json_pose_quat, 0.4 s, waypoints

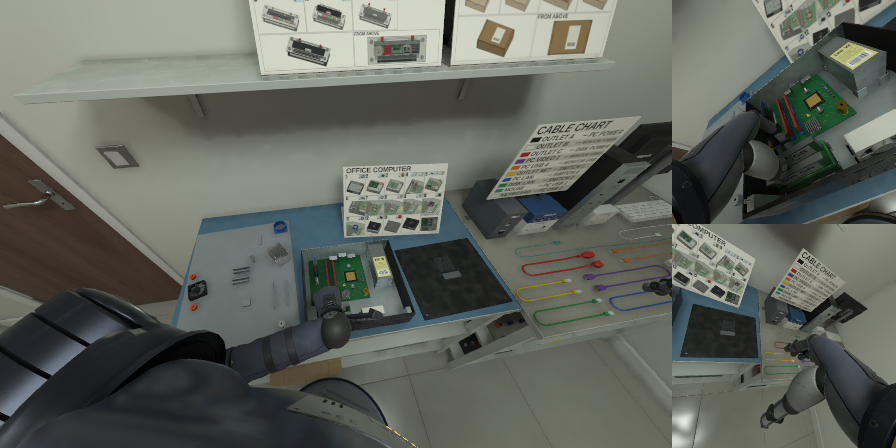R 410 -410 434, 0 0 -100, 100 0 0, 96, tips 15 -12 123, 21 106 124, 4 106 125, -13 107 122, -28 104 102. L 361 130 83, 6 2 -100, -84 -53 -7, 5, tips 14 -36 124, 24 -56 125, 6 -56 126, -10 -43 56, -22 -42 51. Base. Camera 122 28 787, 60 24 -76, 37 -93 0
{"right": {"position": [0.410, -0.410, 0.434], "rotation": [0.000, -0.707, -0.707, 0.000], "gripper": 0.096, "thumb": [0.015, -0.012, 0.123], "index": [0.021, 0.106, 0.124], "middle": [0.004, 0.106, 0.125], "ring": [-0.013, 0.107, 0.122], "little": [-0.028, 0.104, 0.102]}, "left": {"position": [0.361, 0.130, 0.083], "rotation": [0.026, -0.875, 0.482, -0.022], "gripper": 0.005, "thumb": [0.014, -0.036, 0.124], "index": [0.024, -0.056, 0.125], "middle": [0.006, -0.056, 0.126], "ring": [-0.010, -0.043, 0.056], "little": [-0.022, -0.042, 0.051]}, "base": [0.000, 0.000, 0.000]}

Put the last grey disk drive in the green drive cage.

{"left": {"position": [0.361, 0.130, 0.078], "rotation": [0.025, -0.875, 0.482, -0.022], "gripper": 0.000, "thumb": [0.015, -0.045, 0.121], "index": [0.023, -0.051, 0.123], "middle": [0.006, -0.051, 0.123], "ring": [-0.011, -0.044, 0.055], "little": [-0.021, -0.041, 0.052]}}
